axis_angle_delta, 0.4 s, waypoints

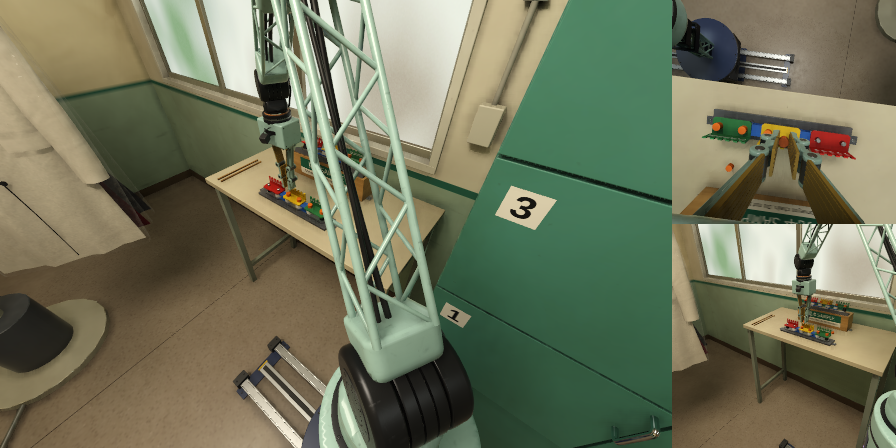R 680 -395 124, -2 -1 -100, 100 -1 -2, 18. Base. Camera 31 145 665, 45 -58 -68, -79 -61 0

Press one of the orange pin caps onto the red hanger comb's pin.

position: 7.8 -0.4 -2.3; rotation: 0.44 -0.90 0.05 1.1; gripper: 0.8
base: 0.0 0.0 0.0
